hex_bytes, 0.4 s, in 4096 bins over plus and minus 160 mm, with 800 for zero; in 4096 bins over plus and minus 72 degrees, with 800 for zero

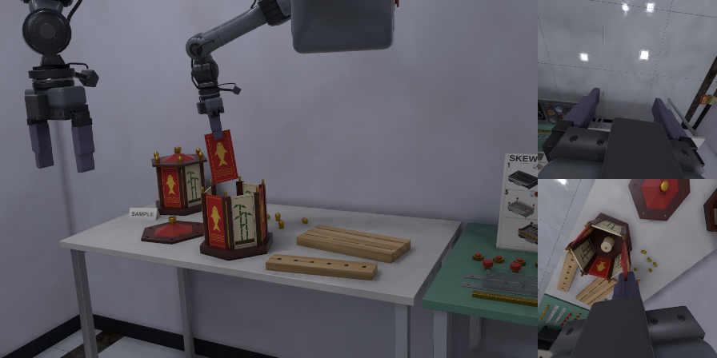R -182 268 1829, 10 99 4, -36 0 93, 3. L -348 166 920, 0 100 0, -84 0 54, 94. Base. Camera 628, -1 23 97, 100 5 0

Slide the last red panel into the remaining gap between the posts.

8107F9865802816800F6A800800800800800800000800800800
